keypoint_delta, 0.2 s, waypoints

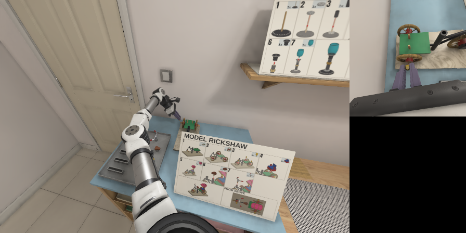R 30 522 656, 58 82 -4, -5 -1 -100, 11. Base. Head 9 38. Camera 626, 0 62 79, 100 0 0

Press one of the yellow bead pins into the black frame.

R500500500500500489501500511 B500500500
